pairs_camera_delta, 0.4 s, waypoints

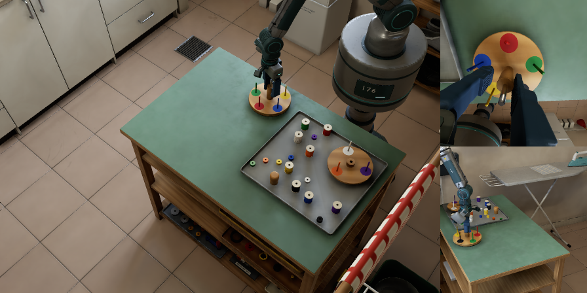R 197 -243 1925, 5 58 82, -49 -70 52, 38. Base. Camera 2331, -4 -58 -81

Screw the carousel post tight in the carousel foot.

position x=-3 y=-1 z=+0 rotation rx=-0.3 ry=-6.3 rz=-8.9 | base forward=+0 left=+0 turn_left=+0.0
